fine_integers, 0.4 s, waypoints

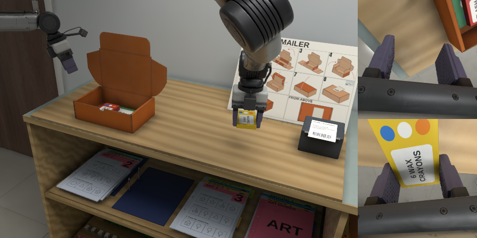R 174 -483 924, 0 0 -100, 28 -96 1, 56. L 229 203 958, 14 -28 -95, -63 -76 13, 60. Base. Camera -733 -668 1404, 81 36 -47, 41 -91 2
17377,-48304,92445,31051,4405,52,5554,22932,20328,95833,27439,-9578,3344,6000,0,0,0

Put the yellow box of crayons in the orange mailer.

17707,-38331,92795,31275,3114,49,5275,25375,20748,97030,23669,-14238,4944,6000,0,-7,0
